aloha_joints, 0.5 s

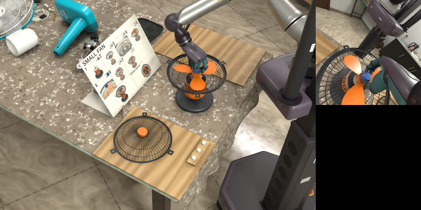R joints -19 69 55 77 146 -92 38, 335 337 203, 0 0 -100, -79 -62 0, 22, tips 10 28 123, 24 64 125, 6 65 124, -10 42 56, -22 42 51. Torso joints 789. Base. Camera -838 946 1391, 64 -23 -74, -35 -94 -1
[-0.327, 1.209, 0.961, 1.349, 2.546, -1.603, 0.671, 0.23, 0.010, 0.028, 0.123, 0.024, 0.064, 0.125, 0.006, 0.065, 0.124, -0.010, 0.042, 0.056, -0.022, 0.042, 0.051, 0.789, 0.000, 0.000, 0.000]

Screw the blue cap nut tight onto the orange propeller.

[-0.321, 1.201, 0.965, 1.351, 2.555, -1.605, 0.679, 0.36, 0.010, 0.019, 0.124, 0.024, 0.073, 0.125, 0.006, 0.073, 0.125, -0.010, 0.042, 0.057, -0.022, 0.042, 0.052, 0.789, 0.000, 0.000, 0.000]
